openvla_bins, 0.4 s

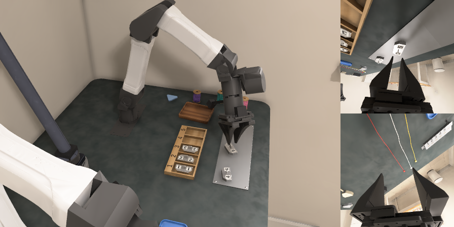R -30 312 551, 33 78 53, 68 -59 44, 75. L 192 83 986, 15 98 12, 95 -17 24, 21. Camera 691, 0 -81 -59

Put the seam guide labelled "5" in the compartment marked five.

128 128 128 128 128 128 255 128 137 135 128 128 128 70
